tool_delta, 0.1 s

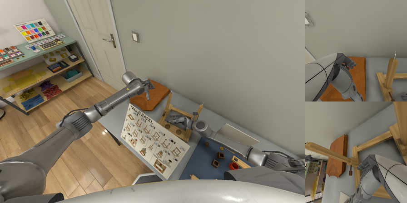R 128 722 412, -96 19 18, 26 67 70, 67, tips 9 -6 134, 16 108 136, 7 47 80, -11 43 71. L -13 611 563, 38 91 -15, -20 -8 -98, 104, tips 9 10 133, 25 -112 135, 6 -113 135, -11 -113 131. Base. Camera 825, 0 79 62, 100 0 0

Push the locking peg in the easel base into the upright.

R519534491487492474499t500500500i500500500m500500500r500500500 L500500500 B500500500
